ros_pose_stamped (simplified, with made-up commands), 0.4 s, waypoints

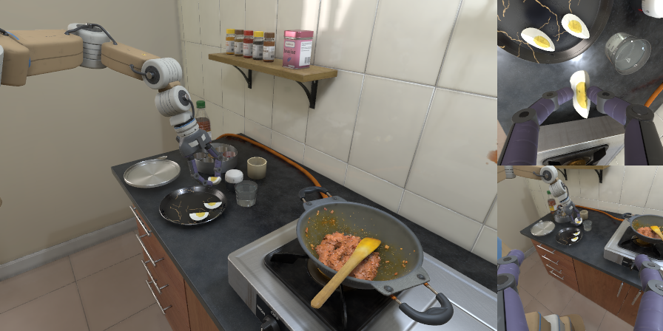R 279 -18 429, 15 93 -35, 97 -20 -13, 126, tips 0 -74 146, 0 74 147. L 350 552 136, 38 3 -93, 54 80 25, 14, tips 0 16 146, 0 -15 147. Camera 555 -141 557, -13 87 -47, 99 15 1
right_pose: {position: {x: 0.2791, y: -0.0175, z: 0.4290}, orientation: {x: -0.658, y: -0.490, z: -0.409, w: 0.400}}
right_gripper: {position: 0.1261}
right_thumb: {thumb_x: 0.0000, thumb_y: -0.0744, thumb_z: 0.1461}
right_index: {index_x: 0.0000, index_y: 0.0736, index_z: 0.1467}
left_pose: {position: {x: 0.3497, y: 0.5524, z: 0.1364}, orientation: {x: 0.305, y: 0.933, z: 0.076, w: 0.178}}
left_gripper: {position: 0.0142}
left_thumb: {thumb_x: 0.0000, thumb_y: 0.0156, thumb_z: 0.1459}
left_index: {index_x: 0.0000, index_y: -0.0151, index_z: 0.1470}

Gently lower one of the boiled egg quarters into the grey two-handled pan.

right_pose: {position: {x: 0.2800, y: -0.0173, z: 0.4288}, orientation: {x: -0.658, y: -0.489, z: -0.409, w: 0.400}}
left_pose: {position: {x: 0.4633, y: 0.4826, z: 0.2121}, orientation: {x: 0.288, y: 0.922, z: 0.052, w: 0.254}}
left_gripper: {position: 0.0001}
left_thumb: {thumb_x: 0.0000, thumb_y: 0.0139, thumb_z: 0.1454}
left_index: {index_x: 0.0000, index_y: -0.0127, index_z: 0.1462}
